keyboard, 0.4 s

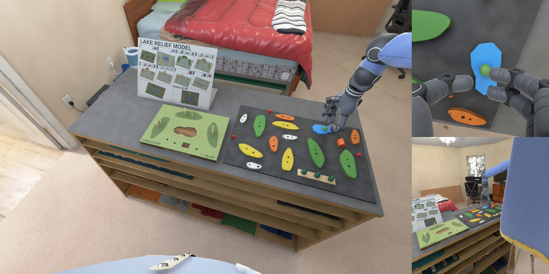R 562 660 598, 0 100 1, 12 0 99, 20, tips 0 -22 158, 15 21 160, -15 21 160. Base. Camera 718, 0 78 62, 100 1 0

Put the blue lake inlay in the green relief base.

> a1 f9 w2
